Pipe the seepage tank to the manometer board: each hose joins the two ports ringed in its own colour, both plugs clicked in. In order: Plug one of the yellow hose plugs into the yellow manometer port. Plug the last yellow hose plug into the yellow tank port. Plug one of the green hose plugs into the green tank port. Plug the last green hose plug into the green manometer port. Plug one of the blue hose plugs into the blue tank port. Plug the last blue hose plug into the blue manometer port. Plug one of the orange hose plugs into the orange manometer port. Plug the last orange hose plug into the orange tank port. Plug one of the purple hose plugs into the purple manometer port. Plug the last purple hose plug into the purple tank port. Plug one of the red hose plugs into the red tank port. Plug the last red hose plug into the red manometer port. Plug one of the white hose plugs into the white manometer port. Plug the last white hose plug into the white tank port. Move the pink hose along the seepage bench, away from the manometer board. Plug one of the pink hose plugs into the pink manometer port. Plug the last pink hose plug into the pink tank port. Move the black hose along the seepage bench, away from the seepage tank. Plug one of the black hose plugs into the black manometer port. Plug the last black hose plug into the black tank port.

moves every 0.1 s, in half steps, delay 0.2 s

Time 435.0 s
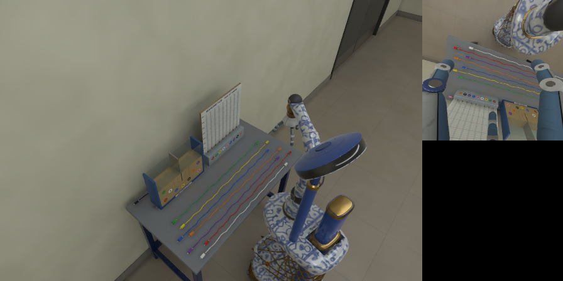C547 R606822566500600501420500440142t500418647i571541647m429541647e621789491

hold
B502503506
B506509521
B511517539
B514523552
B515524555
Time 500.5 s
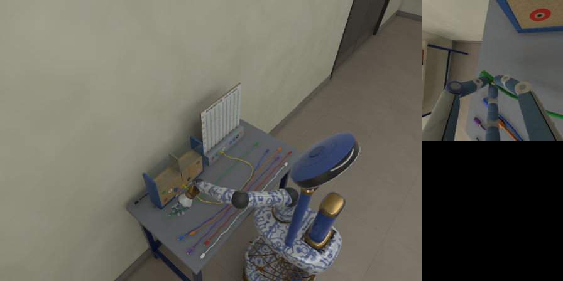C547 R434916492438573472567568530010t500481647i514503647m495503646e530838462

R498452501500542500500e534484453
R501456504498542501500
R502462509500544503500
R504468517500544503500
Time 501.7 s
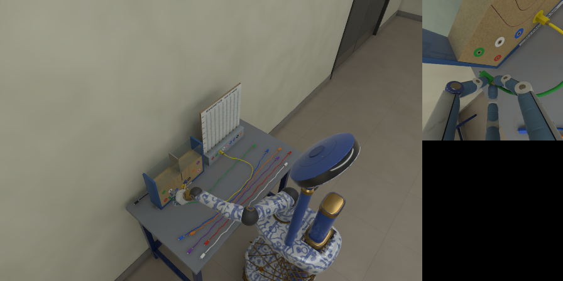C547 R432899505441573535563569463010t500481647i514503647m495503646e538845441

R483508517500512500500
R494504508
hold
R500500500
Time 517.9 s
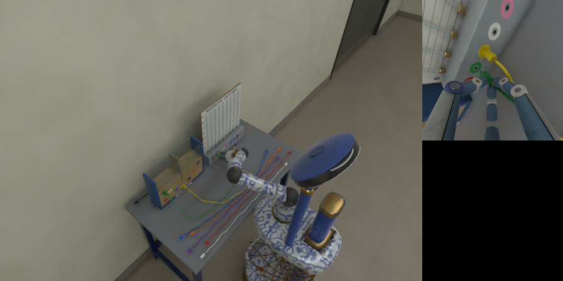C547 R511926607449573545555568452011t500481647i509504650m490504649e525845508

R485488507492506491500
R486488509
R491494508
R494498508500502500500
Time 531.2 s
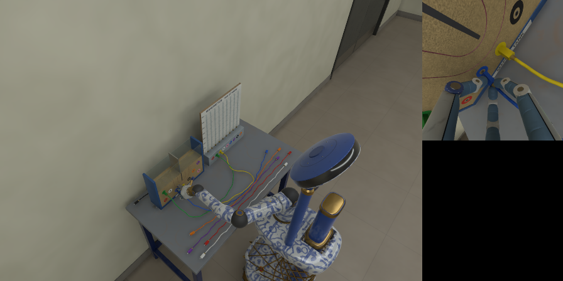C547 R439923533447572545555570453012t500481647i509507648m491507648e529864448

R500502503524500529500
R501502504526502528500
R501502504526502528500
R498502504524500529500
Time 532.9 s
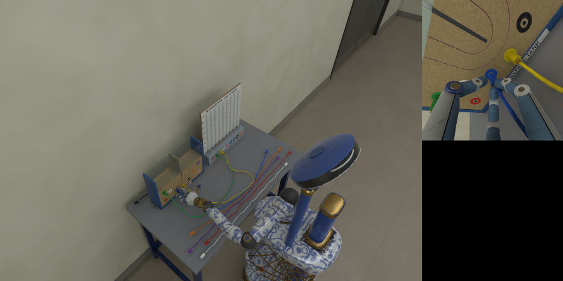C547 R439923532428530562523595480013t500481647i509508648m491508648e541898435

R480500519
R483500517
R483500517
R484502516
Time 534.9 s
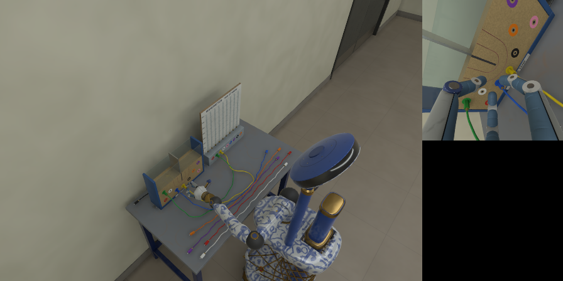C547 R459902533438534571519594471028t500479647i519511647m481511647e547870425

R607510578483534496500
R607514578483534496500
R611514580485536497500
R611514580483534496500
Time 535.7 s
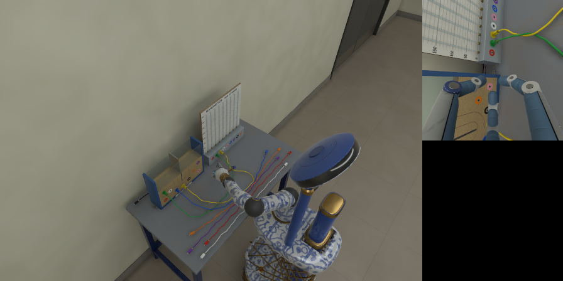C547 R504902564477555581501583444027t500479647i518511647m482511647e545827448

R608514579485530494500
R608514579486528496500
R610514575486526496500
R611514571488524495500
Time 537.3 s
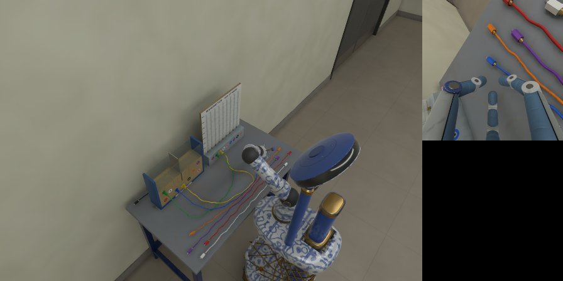C547 R584922617527574561469567432027t500479647i518511647m482511647e545821523

hold
hold
hold
hold
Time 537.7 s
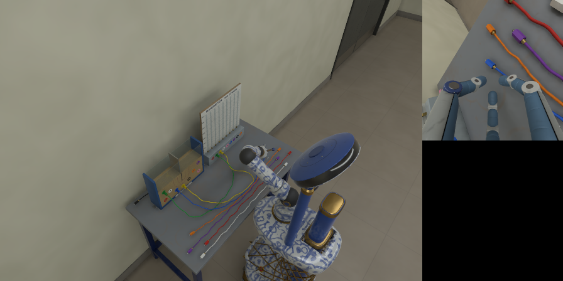C547 R586925619528574561469567432027t500479647i518511647m482511647e543825525

hold
R511514517500498500500
R524528535500496500500
R530536542500496500500
R531534540500496500500
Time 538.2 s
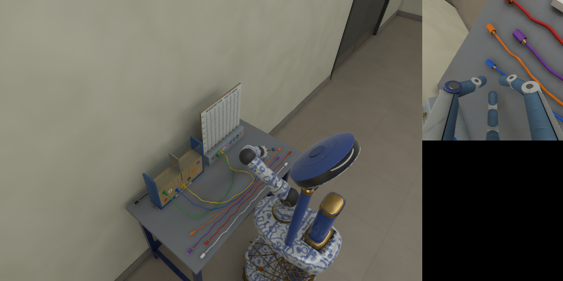C547 R587926620527574561469567432027t500479647i518511647m482511647e542827526

R524536532500496500500
R518538524
R509532514
R502524506
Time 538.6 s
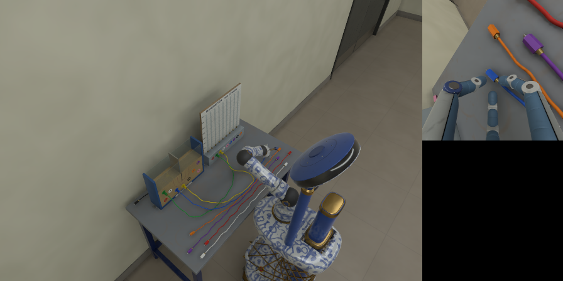C547 R593934628526575561471567431027t500479647i518511647m482511647e540840535

R500514500
Rm499503501
R501508502500498500500i501505502
Rm498506502
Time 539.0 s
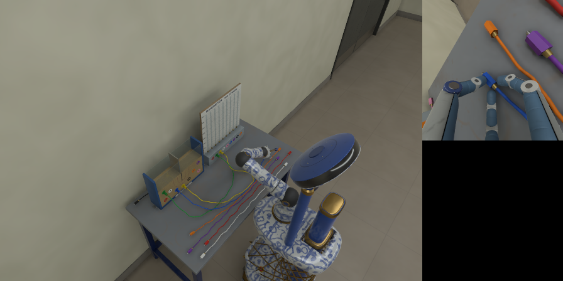C547 R594938630526574562471567431023t500479647i518507645m483507645e539846537

Ri502507503m498507503
Rt500502500i490497501m510498501
Ri483495497m517495497
Ri486496497m515496497
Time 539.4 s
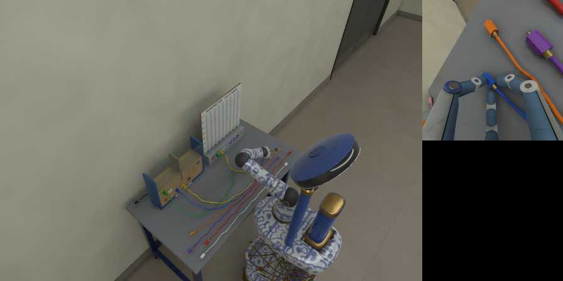C547 R594938630525574562472567431023t500479647i517506645m483506645e538847537

Ri493501499m507501499
Rt500501499m506503499
Rt500502499i494503499m506503499
Rt500501500m505503499
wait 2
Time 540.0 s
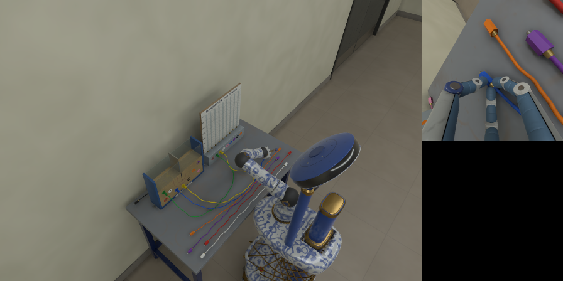C547 R594939630525574562472567431010t500481647i510502646m490502646e538847537

hold
R497486500500498500500
R492466499500494500500
R479452500502482499500i493500498m507500498
R465448498503470500500i490497497m510497497
R455456499504464499500i488496496m512496496
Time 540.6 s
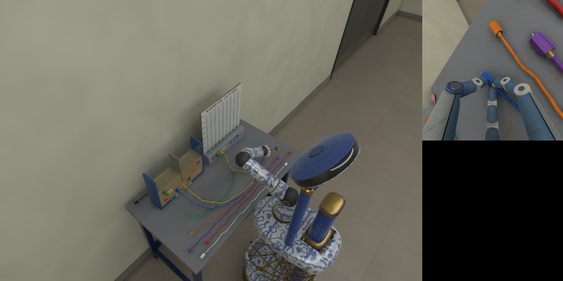C547 R592934630523574563475567430012t500481647i510505647m489505647e538844536

R450464500506460501500i487496495m513496495
R446476501504458502500i486496495m514496495
R442482502504458502500i486497495m514497495
R440488503503460503500
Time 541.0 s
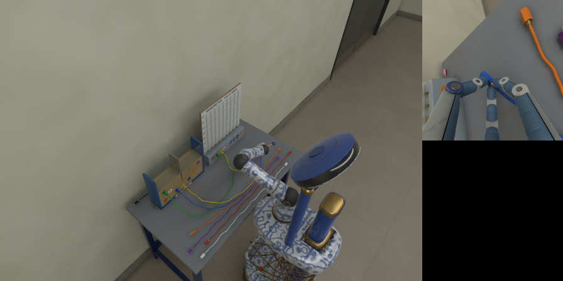C547 R580925630502572570497570428010t500481647i509503649m490503649e535843529

R439490504500460503500
R437490506500460503500
R433488504498458501500
R432488502497458500500
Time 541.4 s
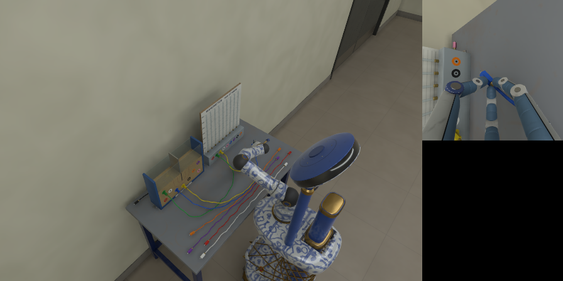C547 R568923631483571568515570430010t500481647i509503649m490503649e535843529

R434490503496458498500
R437496506496458498500
R442502512499460498500
R448514522502462499500e511530535
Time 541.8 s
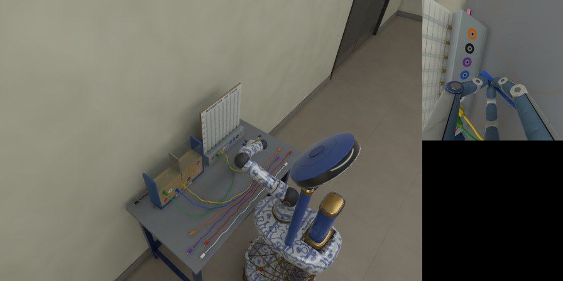C547 R553921631464573559536569437010t500481647i509503649m490503649e537842531

R456524529502464499500
R465524529500474500500
R474516525500486500500
R483508514501494502500
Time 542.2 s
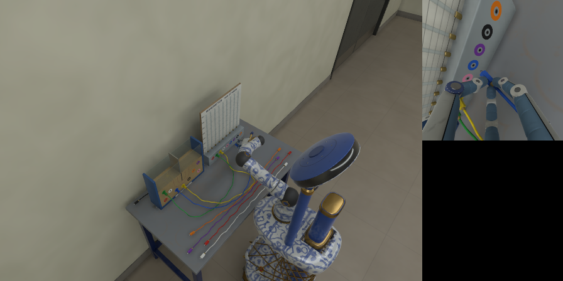C547 R542924636451573547553568449010t500481647i509503649m490503649e539847538

R492502506
R500500503500500500500
hold
R500500500
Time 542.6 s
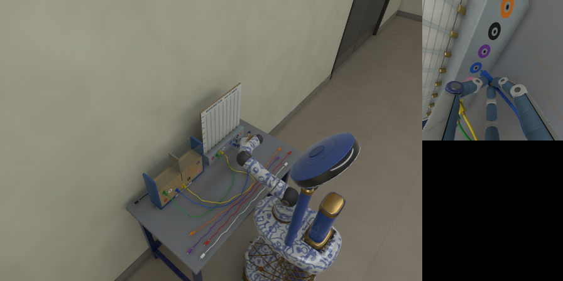C547 R539926639449573545555568452010t500481647i509503649m490503649e541850541

hold
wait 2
R495494504500496500500
R491490505499494498500
R490492506
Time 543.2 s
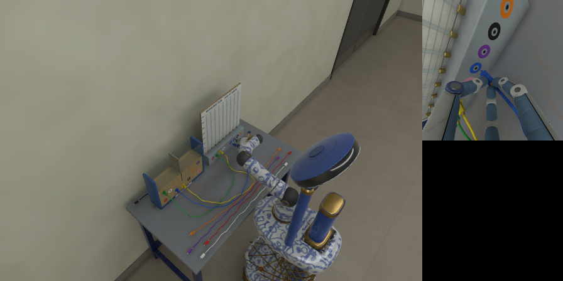C547 R539926639449573545555568452010t500481647i509503649m490503649e541850541

R492496506
R492500506
R492500506
R492500506
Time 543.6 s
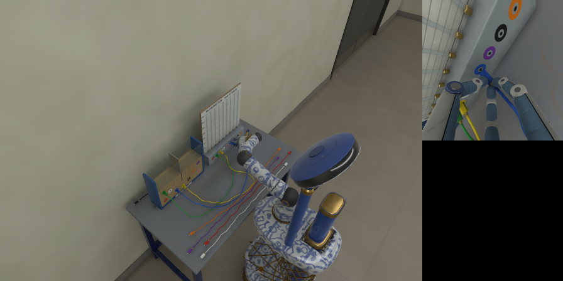C547 R537924641448574543557567452010t500481647i509503649m490503649e541850542

R492500506501500502500
R495500504510498512500
R496502501518498521500
R497502500523500528500
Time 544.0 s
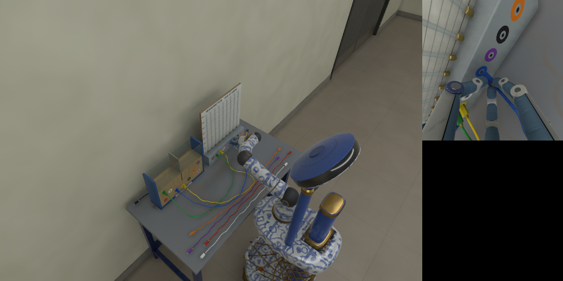C547 R536924641448573544556568453010t500481647i509504650m490504650e542850543

R497502500523500528500
R498504501523500528500
R497504503523500528500
R495504504526500528500
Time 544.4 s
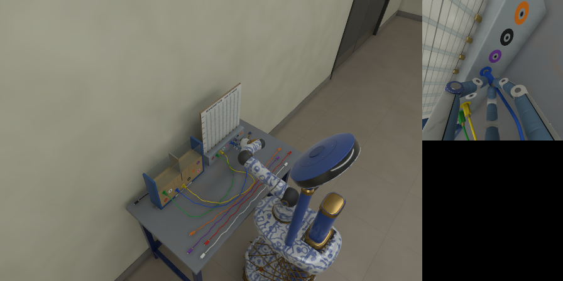C547 R536924641436555554542584465010t500481647i508505650m490504650e543851544

R495502504525500526500
R494502502517500520500
R494500502509500511500
hold
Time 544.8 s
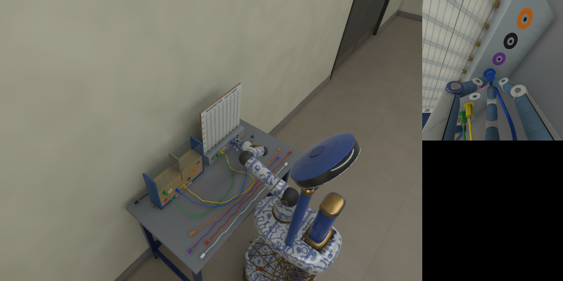C547 R536924641428533561526594480010t500481647i508505650m490504650e545856548

hold
R491500505
R490500506
R486500509
R483500511
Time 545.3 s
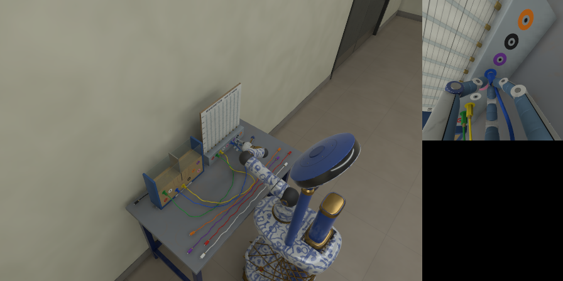C547 R536925641427530562524595482010t500481647i508504650m490504650e545857549

R480498514
R479498515
R476500518
R479500515
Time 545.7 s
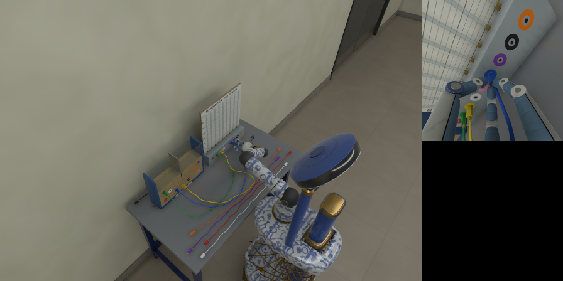C547 R536924642427530562524595482010t500481647i508504649m489504650e545857549

hold
hold
R485498507
R493498501
R494498499
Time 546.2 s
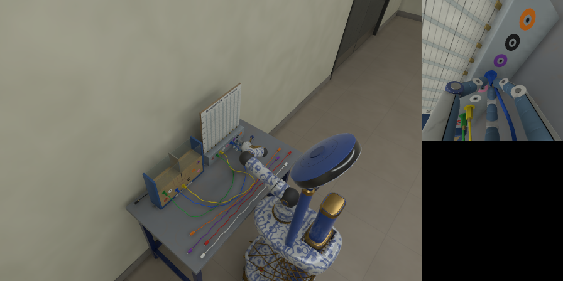C547 R535925642427530562524595481011t500481647i507505649m489505650e545858549

R497498500
hold
hold
R511492485t500502500i507504496m496504496
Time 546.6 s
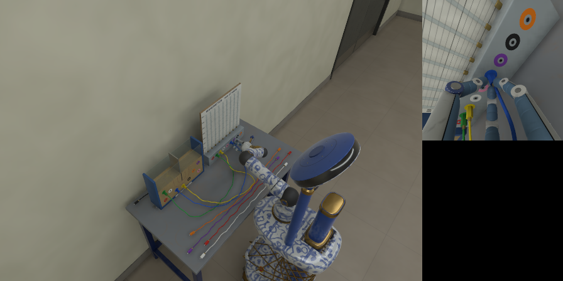C547 R535925642427530562524595482011t500481647i508505650m489504650e545857549

R529482473t500497500i513507495m491508495e495488491
R550468463497506500500i514508495m488509496
R563460463494514499500i508505500m492505500
R569470474487528497500i502501502m497501502
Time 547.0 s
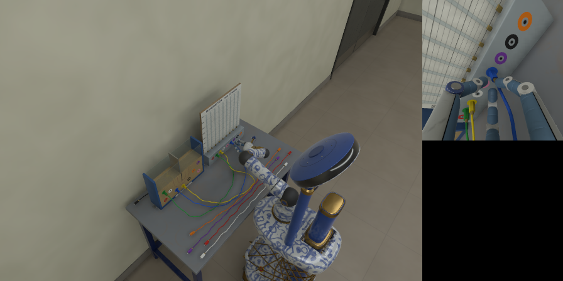C547 R539922638428530562524595482020t500480647i515508645m486509645e545856548

R572488484481540495500i499499502m500499502
R573498491475548495500i498499501m501499501
R570500494475548495500
R569500495474548493500
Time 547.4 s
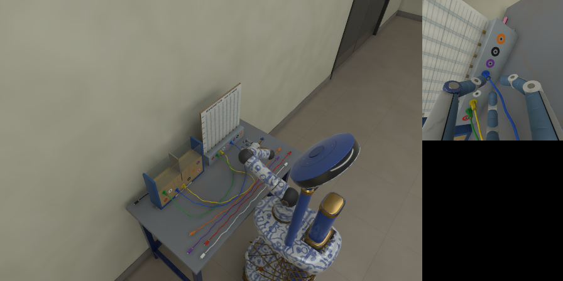C547 R555918633444538573519592467028t500478647i520511646m481511647e544847543

R569498495472548492500
R570496491472548492500
R572494489474548493500
R573496488476550496500
